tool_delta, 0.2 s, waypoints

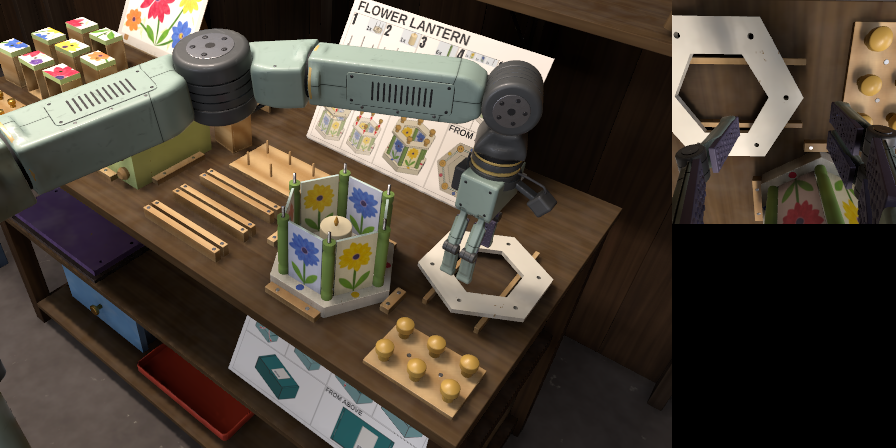R 220 584 645, -1 100 0, -61 0 -79, 76. Camera 701, 3 64 77, 100 -4 0

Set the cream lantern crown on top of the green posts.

R500500503501500500500
